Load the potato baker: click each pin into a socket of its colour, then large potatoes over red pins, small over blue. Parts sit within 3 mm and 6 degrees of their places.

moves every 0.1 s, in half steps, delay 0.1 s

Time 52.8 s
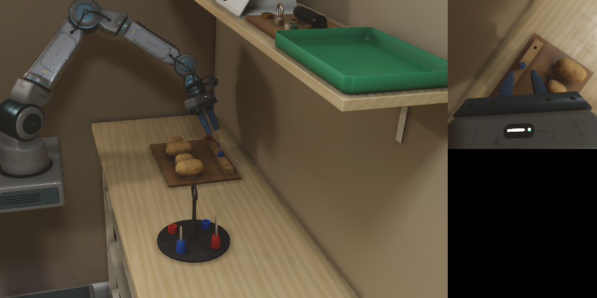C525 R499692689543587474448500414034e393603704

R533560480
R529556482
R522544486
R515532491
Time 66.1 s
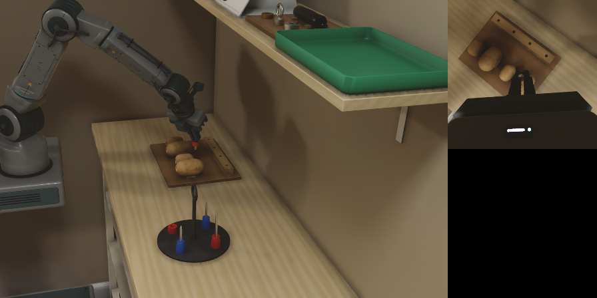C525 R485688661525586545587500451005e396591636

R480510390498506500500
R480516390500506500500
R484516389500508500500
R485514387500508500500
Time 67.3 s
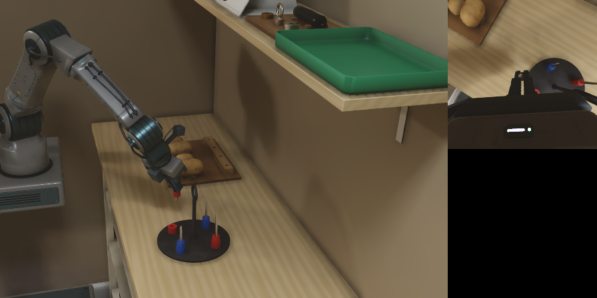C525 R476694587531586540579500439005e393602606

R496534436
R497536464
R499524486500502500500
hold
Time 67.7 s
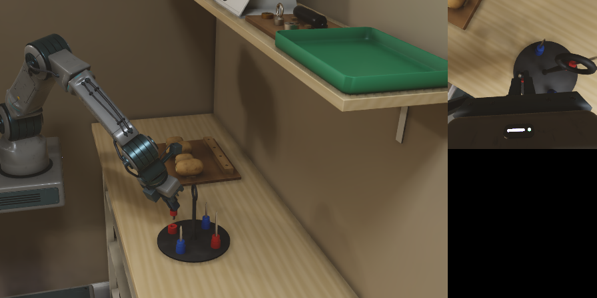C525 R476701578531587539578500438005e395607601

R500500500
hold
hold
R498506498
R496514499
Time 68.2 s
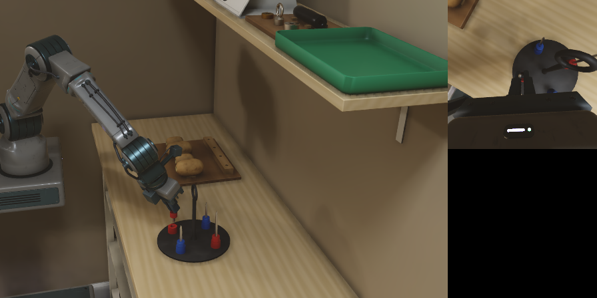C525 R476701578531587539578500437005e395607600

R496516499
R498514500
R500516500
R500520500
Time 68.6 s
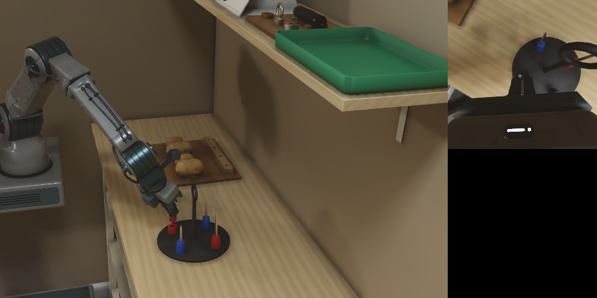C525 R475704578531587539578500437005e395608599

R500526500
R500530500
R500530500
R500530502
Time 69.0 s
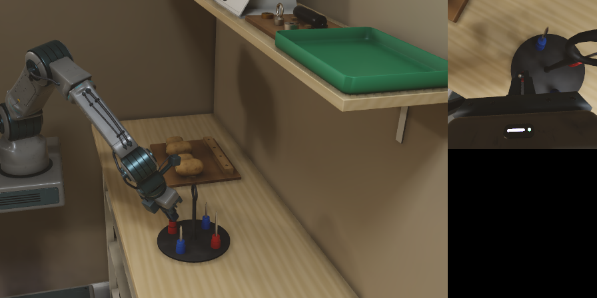C525 R475708577532586539578500437005e396610598

R500526500
R500524500
R500516500
R500508500
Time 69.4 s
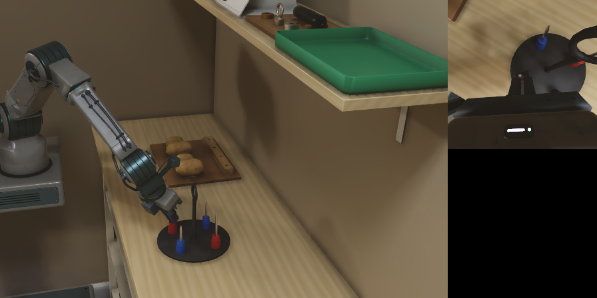C525 R475709577532586539578499437005e396611597

R500502500
R500498500
R500496500
hold
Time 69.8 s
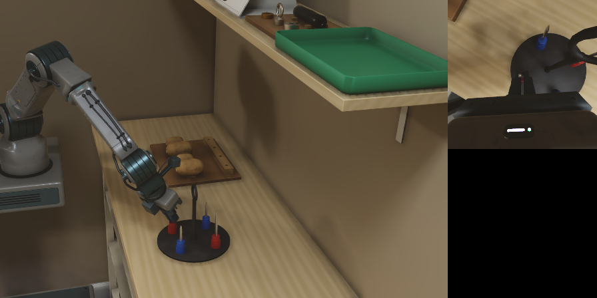C525 R475709577532586539578500437005e396610598

hold
R500496500500500500529
hold
hold
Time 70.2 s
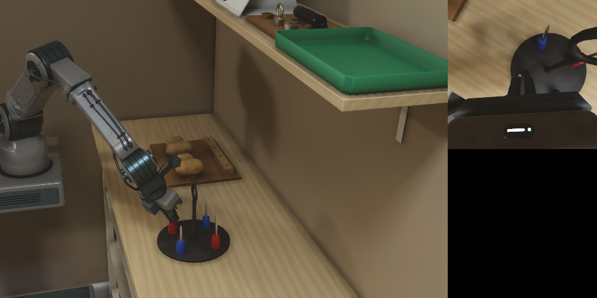C525 R475708577532587539578500437034e396610598

hold
R497486496
R490460490498502500500
R487432484496506503500
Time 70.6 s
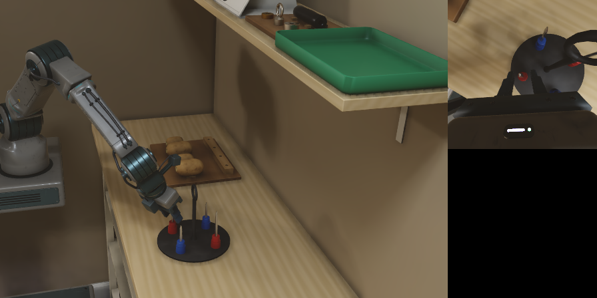C525 R475706577532587539578500437034e396610598

R485410486497510505500
R490396492495512505530
R491390498495514505500
R495398517495514507500
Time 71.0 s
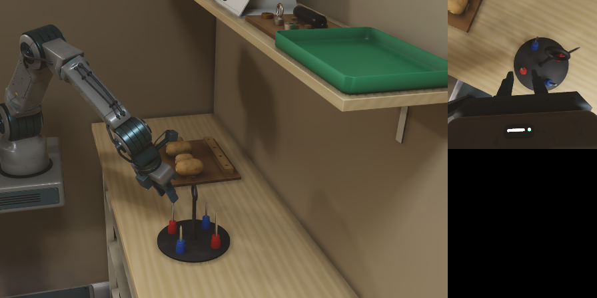C525 R472687574532589533573500431052e391602605

R498414545493514507500
R501438573491516508500
R501464595494516509500
R503486605494516509500
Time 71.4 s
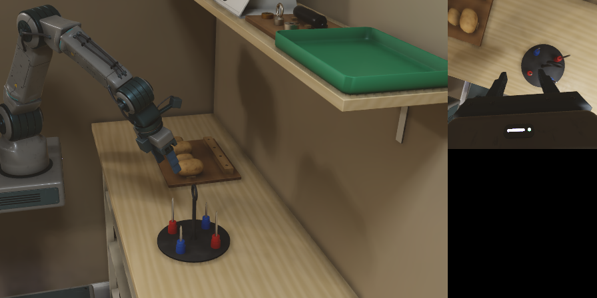C525 R472670585531592525564499423064e386592618

R503502607494516509500
R501510608494516509500
R501516606494516511500
R501522606494516511500
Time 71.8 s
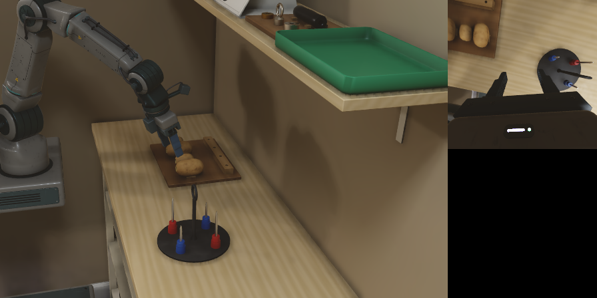C525 R472671608527595517555500416064e382585632

R501526606494516509500
R499530604496516509500
R496536600496516511500
R495546596496514511500
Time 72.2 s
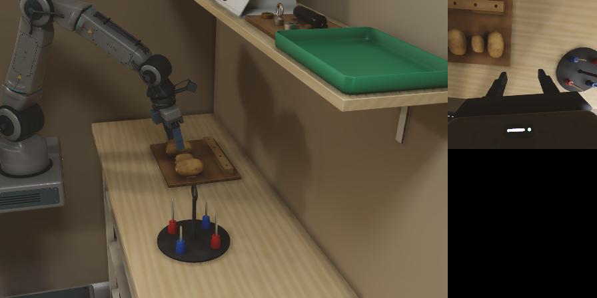C525 R472677630522597511545500410064e381583641

R494556592496514509500
R495562584496512509500
R497566572497510509500
R502562555499508506500
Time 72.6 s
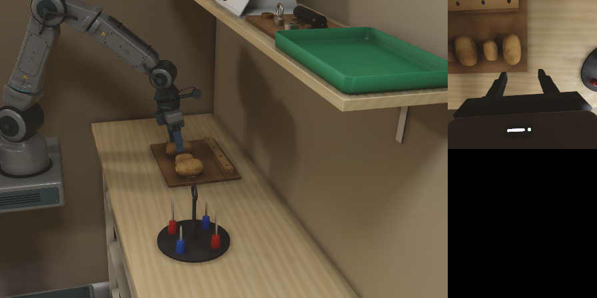C525 R472688649516599506536499407064e386584647

R507552537499506504500
R508536519498504502500
R505516507
hold
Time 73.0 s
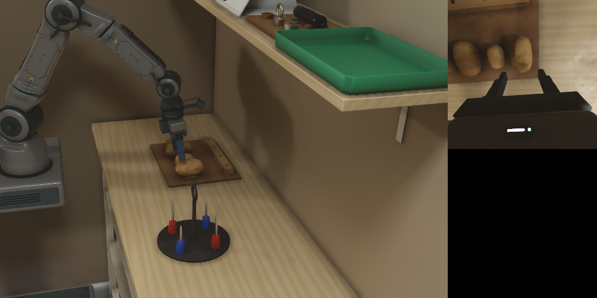C525 R473698656513599504532500405064e394588650

hold
hold
R511506504496500513500
R522514508491500528500
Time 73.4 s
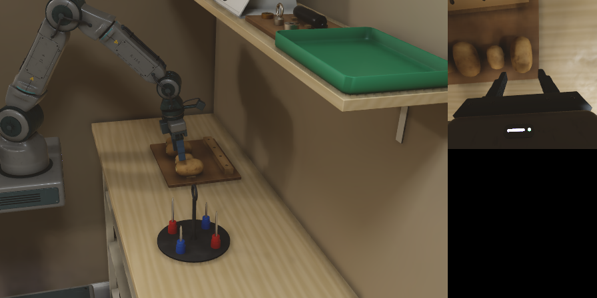C525 R473698656513599504532500405064e394588650

R530520511488500535500
R526518507488500533500
R519514505490500532500
R518516507490500532500
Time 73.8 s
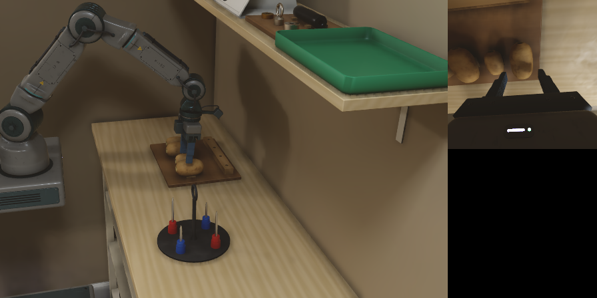C525 R478702657489599496532499405064e408596653

R515522505490500532500
R511526504488500533500
R504530501488500535500
R500534500490500532500
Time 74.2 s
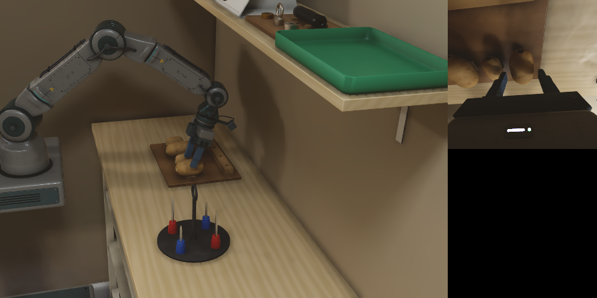C525 R481706658466593488532500405064e422609656

R493532497494500521500
R489528496496500513500
R489516498
hold
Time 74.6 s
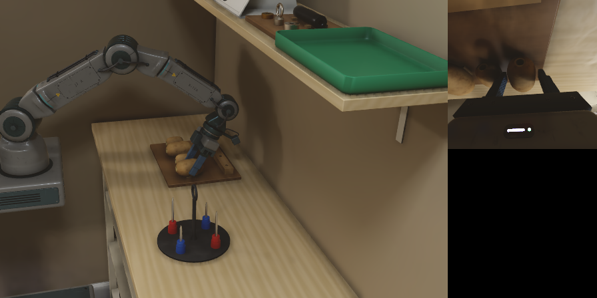C525 R480713658452586484532500405064e430620658

hold
R500500500500500500495
hold
R500500500500500500495
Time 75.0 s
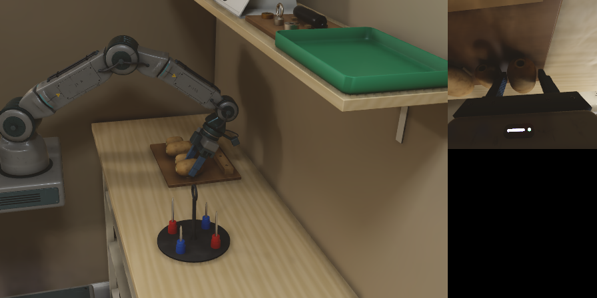C525 R480713658452586484532500405059e430621659

R500498498500500500495
hold
R500500500500500500495
hold
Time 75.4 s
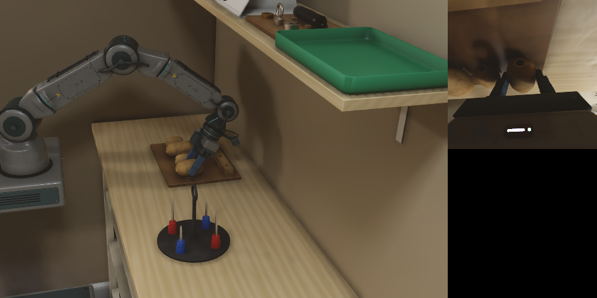C525 R480713658452586484532500405052e430621658

R500500500500500500495
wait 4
R502474498501506496500
R503450493503512491500
R506438479503522485500
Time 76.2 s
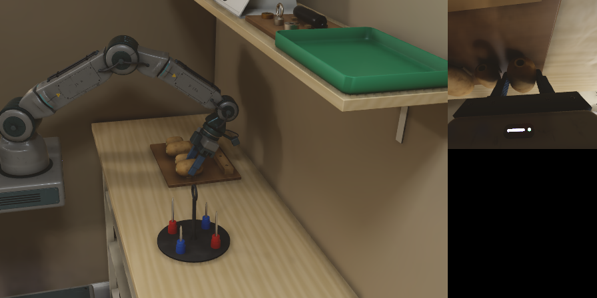C525 R480712658453587485530500405052e430620658

R512444465505528481500
R518454454504532479500
R518464452502532479500
R516472452500530480500
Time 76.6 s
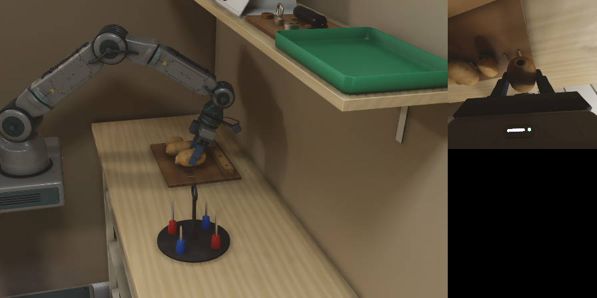C525 R482700651463593495512500401052e423611653

R517474450500530478500
R517478450498530478500
R519480450498532478500
R520482454496532478500
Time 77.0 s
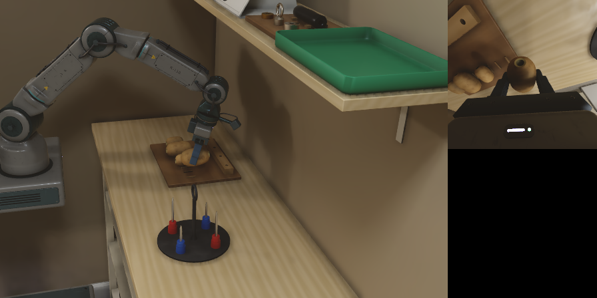C525 R486695641477597502490500401052e417605648

R520482454494530479500
R520480456492530479500
R520482454492530479500
R520482454492530479500
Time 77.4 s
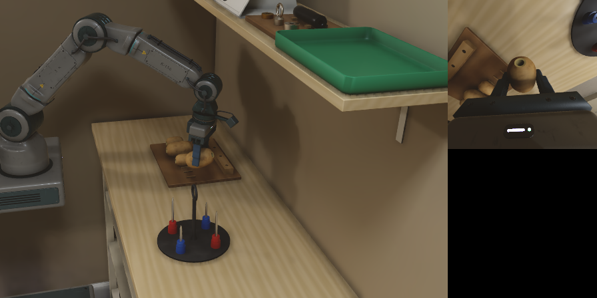C525 R490691631493600502468500405052e413601645

R520482452490530479500
R520482454488532480500
R520484456489532482500
R522484455487530482500
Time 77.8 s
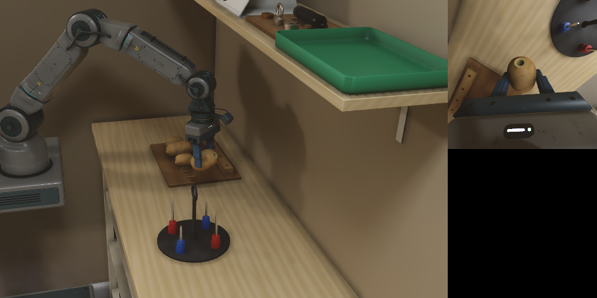C525 R494687621508600495447500415052e410598646

R522484455485530482500
R520484454485530482500
R518484454483530485500
R520484452483530485500
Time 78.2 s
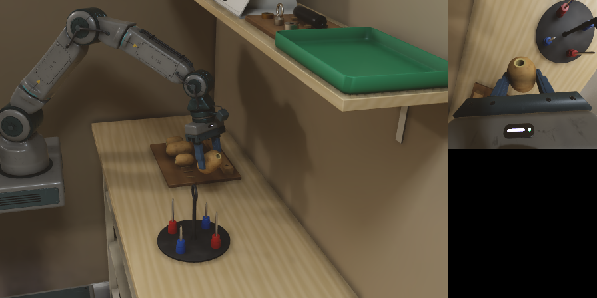C525 R499684612518597482430500429052e409598648

R520484454481530485500
R518484452481530487500
R515484450480530489500
R513486451480532489500
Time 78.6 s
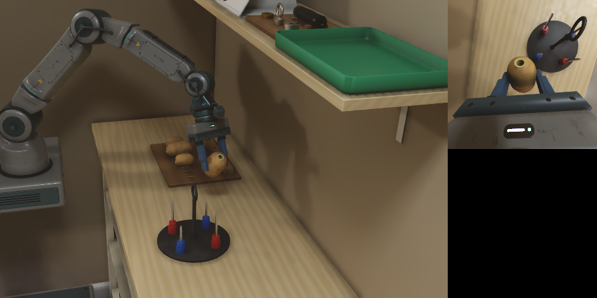C525 R502681602522591466416500446052e412599652

R511486451480532489500
R511486449478530492500
R508486446477530494500
R506488446477530494500
